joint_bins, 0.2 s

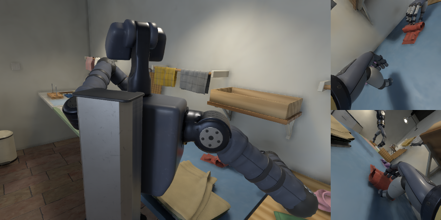R joints 0 56 -5 89 130 -56 -92, 497 -332 38, 39 46 -80, 34 73 59, 49, tips 15 15 125, 21 79 125, 4 78 125, -13 79 121, -27 81 109. L joints 120 17 -147 104 160 7 -38, 551 15 103, 11 -14 -98, -59 79 -18, 40, tips 15 -19 124, 21 -74 126, 4 -74 125, -12 -75 122, -28 -77 109. Torso joints 656. Base. Camera -454 -217 556, 93 24 -27, 27 -96 5

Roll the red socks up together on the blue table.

127 124 130 123 132 125 125 129 128 128 128 128 128 128 128 128 128 128 128 128 128 128 128 128 128 128 128 128 128 128 107 128 128 128 128 128 128 128 128 128 128 128 128 128 128 128 128 128 128 128
